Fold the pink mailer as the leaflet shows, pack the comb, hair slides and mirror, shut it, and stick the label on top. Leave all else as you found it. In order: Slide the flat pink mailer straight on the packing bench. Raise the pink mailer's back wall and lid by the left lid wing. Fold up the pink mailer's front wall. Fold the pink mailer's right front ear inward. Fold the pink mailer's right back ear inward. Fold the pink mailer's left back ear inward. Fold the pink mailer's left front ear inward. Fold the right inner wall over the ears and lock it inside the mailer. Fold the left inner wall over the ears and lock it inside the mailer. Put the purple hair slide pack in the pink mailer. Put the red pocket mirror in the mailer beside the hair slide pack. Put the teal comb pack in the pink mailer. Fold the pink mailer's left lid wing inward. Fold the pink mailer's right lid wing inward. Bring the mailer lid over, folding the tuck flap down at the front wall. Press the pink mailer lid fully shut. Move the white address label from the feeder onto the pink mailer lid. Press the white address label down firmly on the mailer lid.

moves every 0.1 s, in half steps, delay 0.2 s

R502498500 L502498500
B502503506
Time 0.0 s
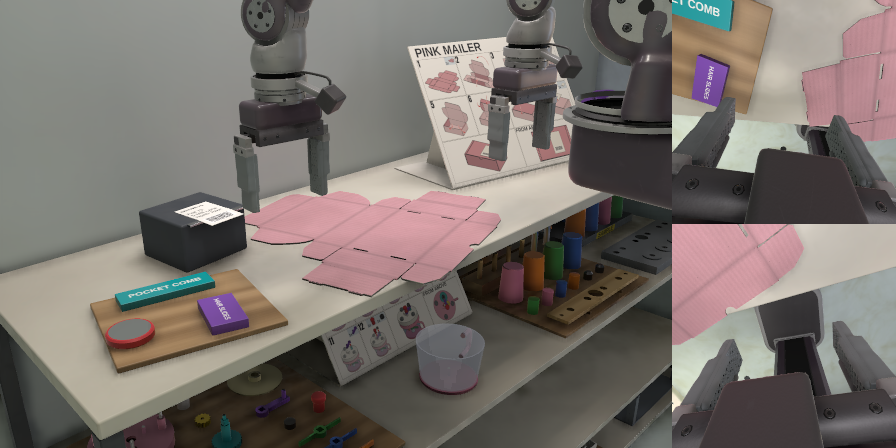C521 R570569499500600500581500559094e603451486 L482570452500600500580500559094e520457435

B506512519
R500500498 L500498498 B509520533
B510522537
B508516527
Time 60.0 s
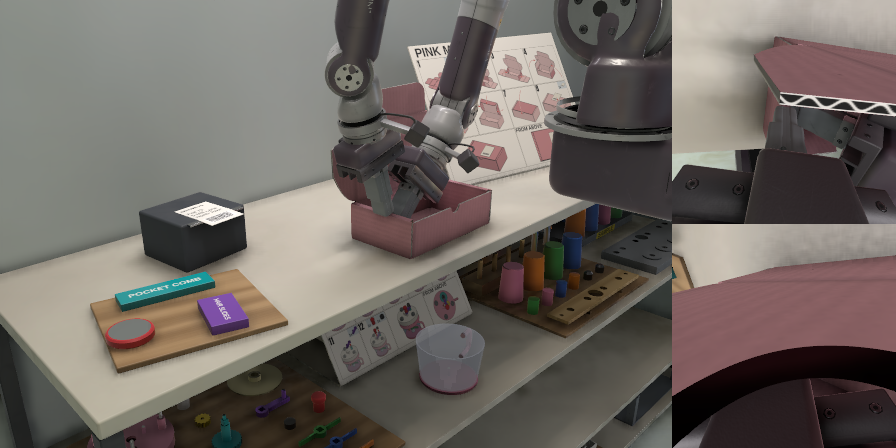C521 R518597488452575455555566551000e568489502 L516587485518597517571476566000e524468453

R507508505 L506528499485500515500
R514500513 L504528499487500514500
R512496513 L504528499490500510500
R505496507 L502528498495500505500
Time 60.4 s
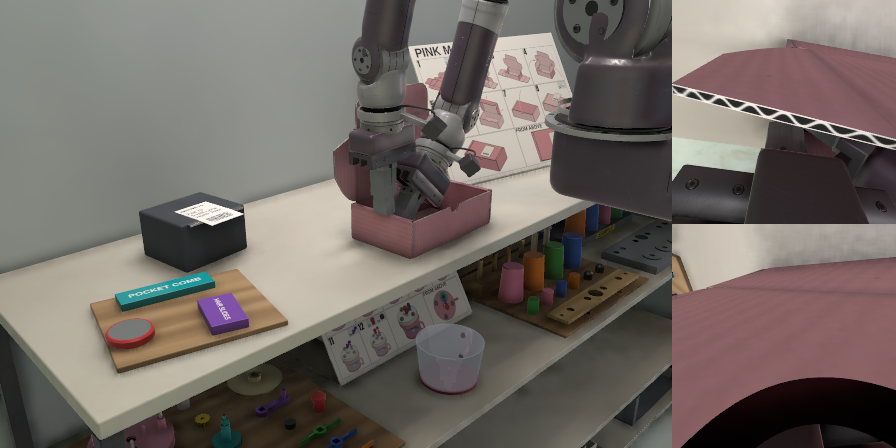C521 R519599488451575454555567551000e568491503 L516587485501600502573498568000e531466460

hold
hold
hold
hold
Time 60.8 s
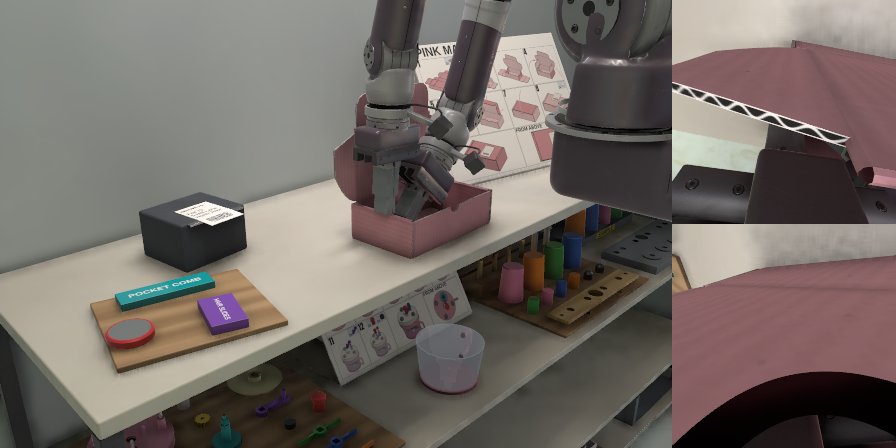C521 R520598490451574454555567551000e569490505 L516587485496600497573505568000e533467462

hold
R499502504
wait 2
R503494505 L502526498
R524472523505500493500 L500508498505500495500
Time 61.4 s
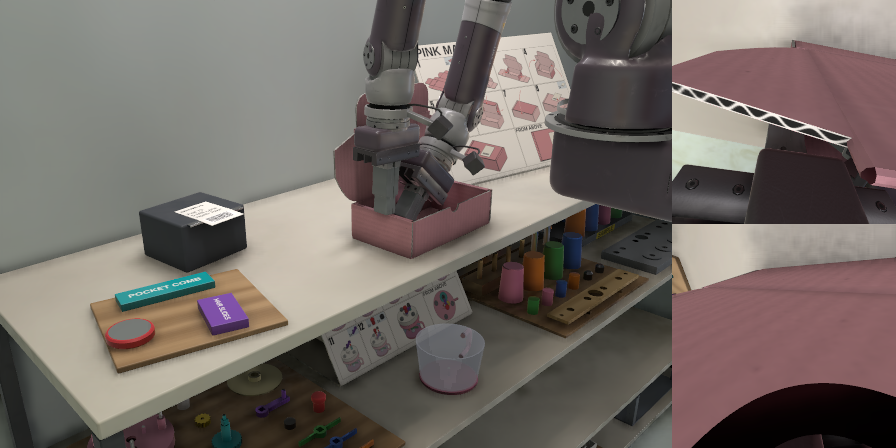C521 R520599490451574454555567551000e569490505 L516587485496600497573505568000e533467462

R548448544511498488500 L491490492508498491500
R563436553516490489500 L462476464
R569440553522482492540 L435470430502500498540
R576456550531464498540 L422476411502504500540
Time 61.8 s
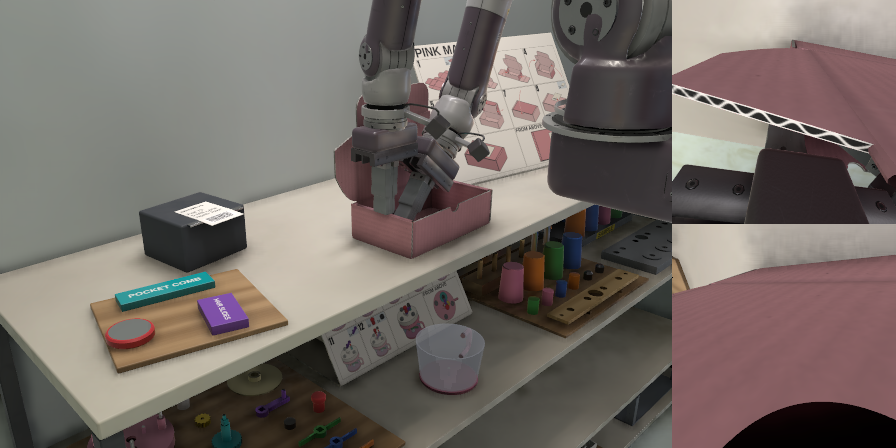C521 R525593495454578457557563553000e573483506 L515587485499600499573501568000e532466460

R580472551538446504540 L416486408500510500540
R579484553541434508529 L413498407500516502522
R571490551542428513500 L412506411498518502500
R559496542537424520500 L412510409498520502500
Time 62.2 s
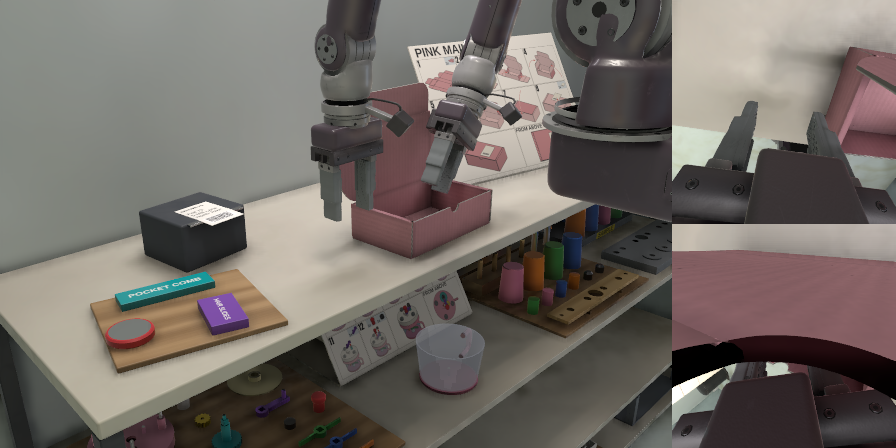C521 R540583506464587465542549577040e583469509 L500582469501600501575499566053e521461448

R544502535532422523500 L412510409498522502500
R535506531527422526500 L412510409498522502500
R527510528525424525500e513512527 L412510411500520502500e472518468
R512518531525422527500e505508515 L412510409500520502500e449528441
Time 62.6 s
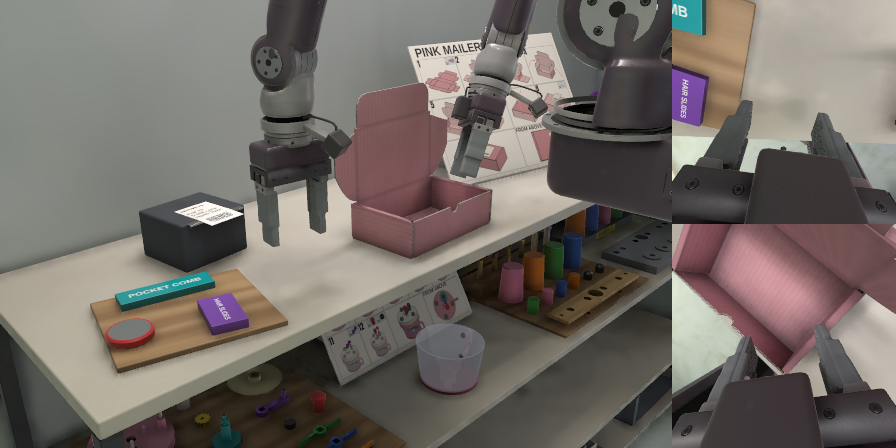C521 R552582515469591471489527596060e590466512 L482584451501600501584499554062e509464435

R500524529524428525500e500532522 L417510414500520502500
R498526518515454515500e495532515 L446506442
R501524506507484505500e494522509 L480502476498504502500
R502514500e495512505
